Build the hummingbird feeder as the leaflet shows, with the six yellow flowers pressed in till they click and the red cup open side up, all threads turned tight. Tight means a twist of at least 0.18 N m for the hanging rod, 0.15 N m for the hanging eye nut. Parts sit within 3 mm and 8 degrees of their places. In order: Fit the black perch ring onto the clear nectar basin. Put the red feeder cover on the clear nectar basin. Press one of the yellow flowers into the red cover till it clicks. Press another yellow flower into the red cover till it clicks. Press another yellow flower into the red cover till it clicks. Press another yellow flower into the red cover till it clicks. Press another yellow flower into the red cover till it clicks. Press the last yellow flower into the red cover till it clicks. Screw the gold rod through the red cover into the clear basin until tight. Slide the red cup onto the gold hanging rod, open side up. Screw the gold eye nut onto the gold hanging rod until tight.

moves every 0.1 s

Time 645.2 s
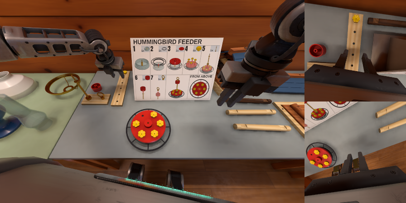C552 R556561300500600499598500483019e617503261 L453585369504594535599500488043e399518302 E510552

L498503556503493500500
L499504555504493499500
L500512547504493499500
L500521537503495500500
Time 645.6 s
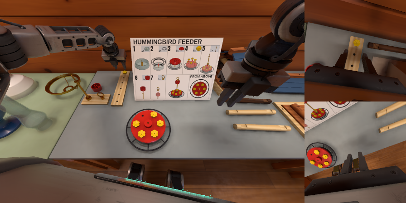C552 R556561300500600499598500483019e617503261 L451588391501592539600500499043e412522311 E510552

L501524523501497500500
L502522511
L502513504501500500500
L502504501
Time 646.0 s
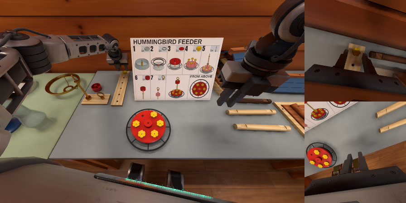C552 R556561300500600499598500483019e617503261 L451597398499592540600500501043e419528314 E510552

hold
hold
hold
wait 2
L502506503
